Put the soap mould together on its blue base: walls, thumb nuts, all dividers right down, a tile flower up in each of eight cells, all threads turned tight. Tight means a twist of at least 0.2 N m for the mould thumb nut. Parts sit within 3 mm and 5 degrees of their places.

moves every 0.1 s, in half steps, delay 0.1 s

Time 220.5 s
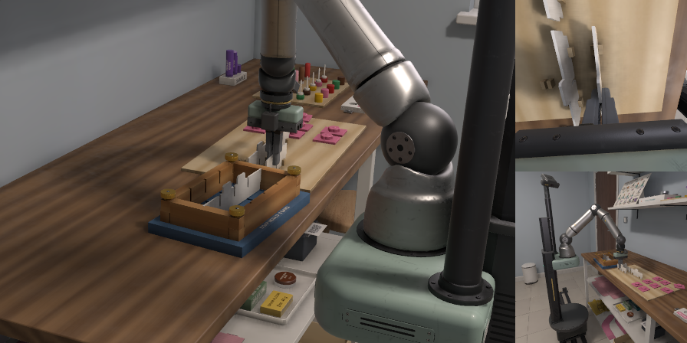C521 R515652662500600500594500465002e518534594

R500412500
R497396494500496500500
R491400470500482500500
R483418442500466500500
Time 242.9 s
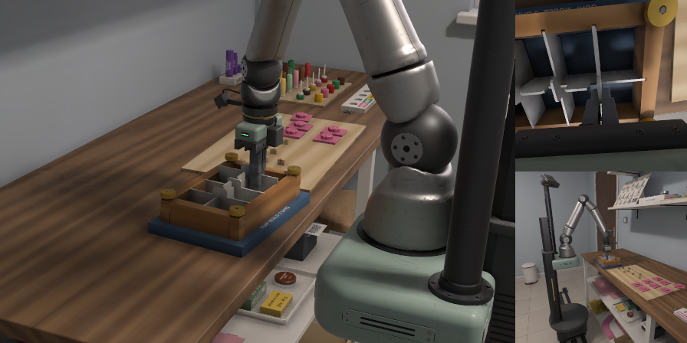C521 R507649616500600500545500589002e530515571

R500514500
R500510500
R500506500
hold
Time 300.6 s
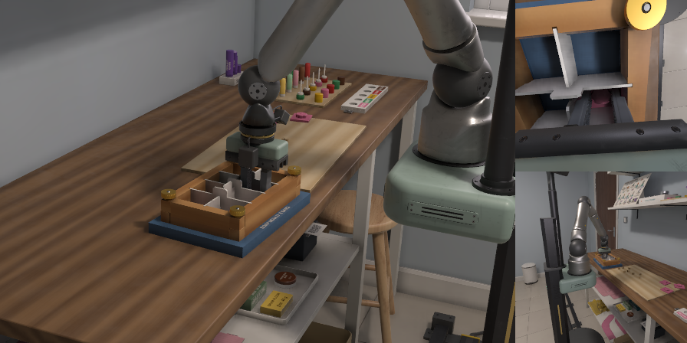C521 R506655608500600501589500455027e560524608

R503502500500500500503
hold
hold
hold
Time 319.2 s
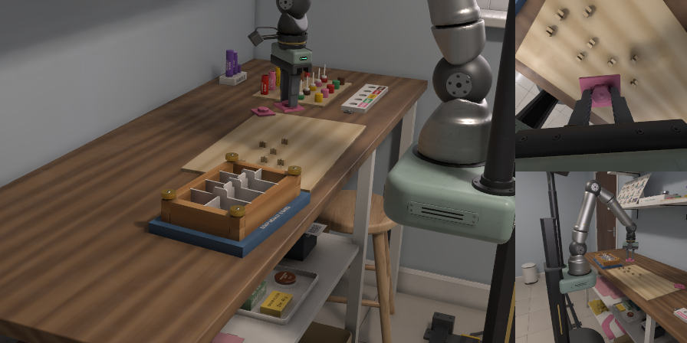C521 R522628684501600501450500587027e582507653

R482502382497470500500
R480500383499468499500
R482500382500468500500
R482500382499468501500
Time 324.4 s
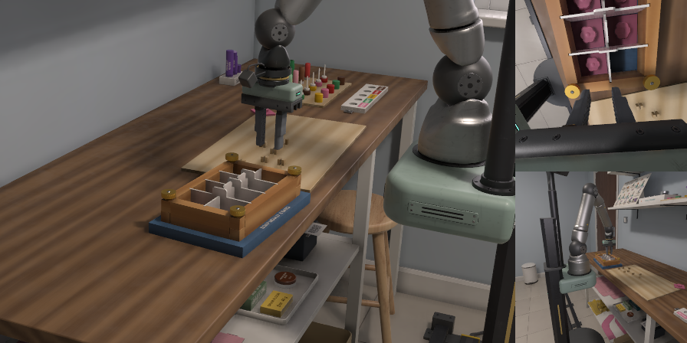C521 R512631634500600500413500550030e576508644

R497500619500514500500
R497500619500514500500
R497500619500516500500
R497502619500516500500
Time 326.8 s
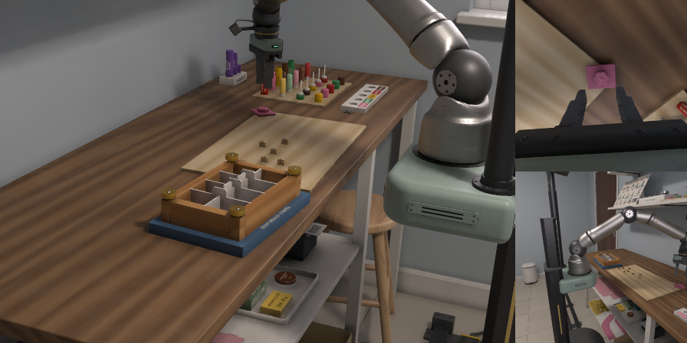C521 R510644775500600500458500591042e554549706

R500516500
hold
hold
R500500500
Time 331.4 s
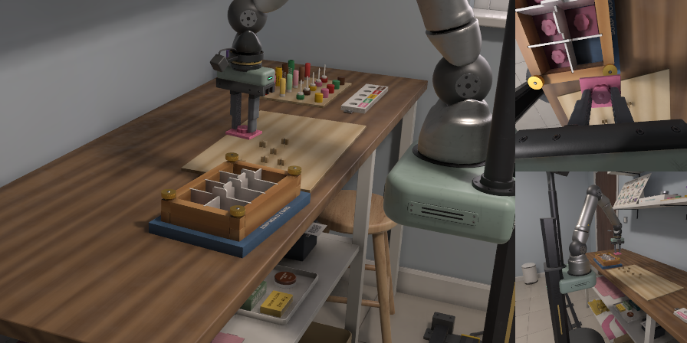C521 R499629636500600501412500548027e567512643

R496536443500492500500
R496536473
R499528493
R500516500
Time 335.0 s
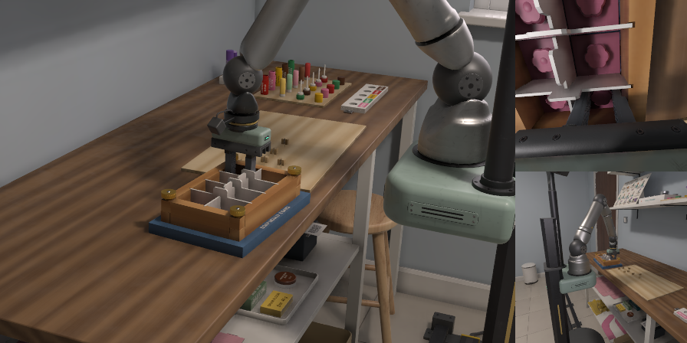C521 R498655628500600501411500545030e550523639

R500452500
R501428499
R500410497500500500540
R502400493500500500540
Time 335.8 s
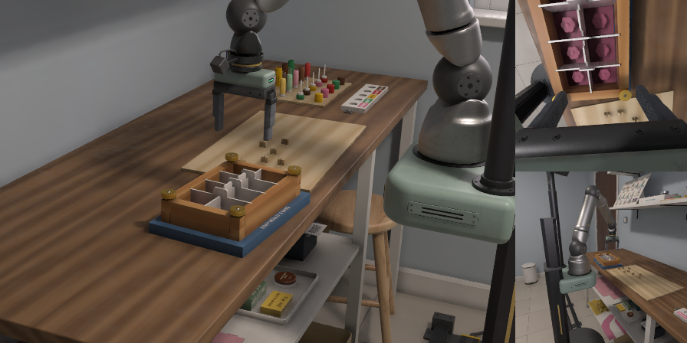C521 R500621624500600500411500545100e573510641

R523482445
R518498452
R512500466
R506502483
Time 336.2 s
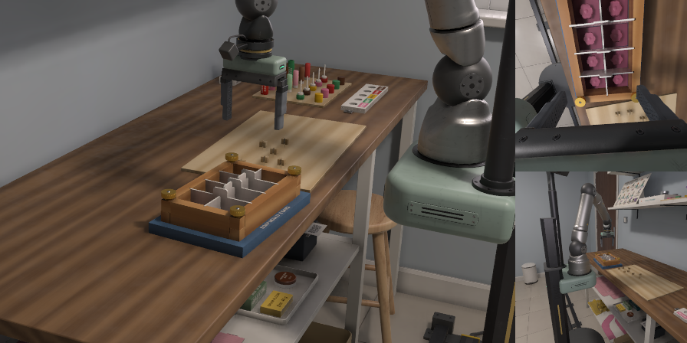C521 R504616613500600500411500545100e576509638

hold
R500500500
hold
hold
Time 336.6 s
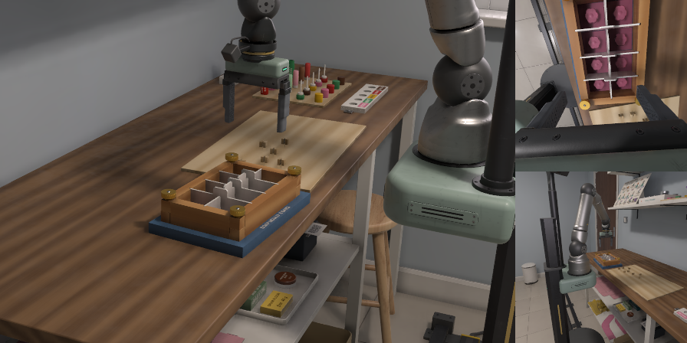C521 R505617612500600500411500545100e576509638

hold
hold
hold
hold
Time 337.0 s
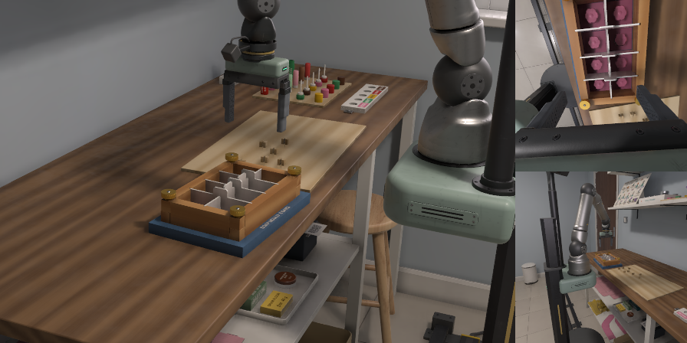C521 R505617612500600500411500545100e576509638

hold
hold
hold
hold
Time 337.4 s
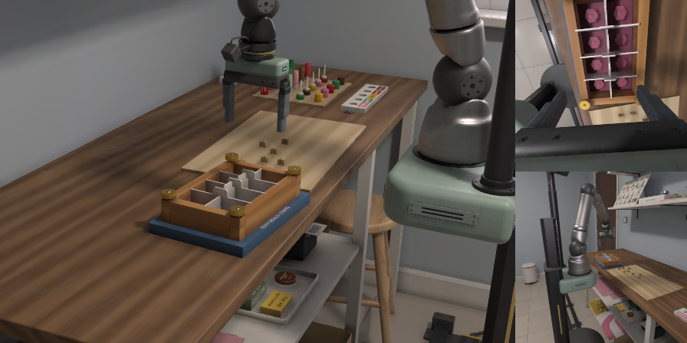C521 R505617612500600500411500545100e576509638

done
